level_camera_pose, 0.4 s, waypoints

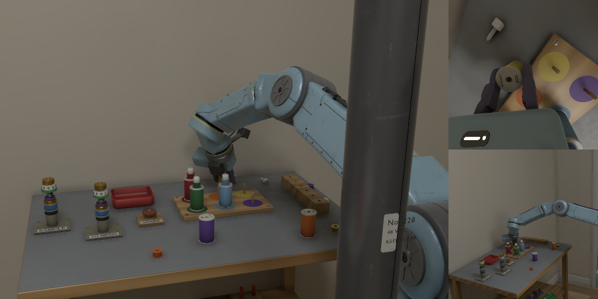R 15 456 1284, 25 87 43, 87 0 -50, 32. Base. Camera 1297, 0 28 96, 100 0 0
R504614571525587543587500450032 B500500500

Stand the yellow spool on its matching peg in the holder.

R504609571525587543587500451027
